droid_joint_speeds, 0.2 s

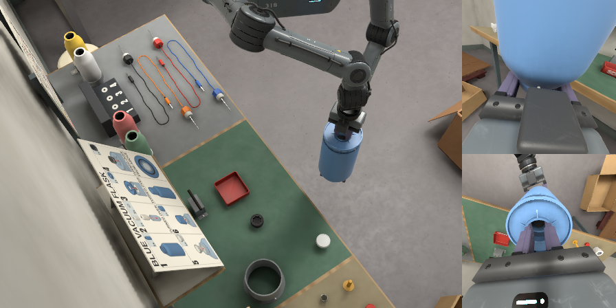R joints 110 -14 -117 78 -63 25 -146, 452 114 302, 0 -1 -100, 52 85 -1, 24. L joints -7 16 -38 71 20 31 19, 461 108 34, 92 -39 0, -39 -92 0, 68. Torso joints 498. Camera 1210 -149 1627, -48 -6 -88, 5 100 -9

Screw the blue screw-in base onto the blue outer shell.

[-0.07, -0.01, -0.04, -0.01, 0.04, -0.06, 0.01, 0.58, 0.00, 0.00, 0.00, 0.00, 0.00, 0.00, 0.00, 0.37, 0.000]
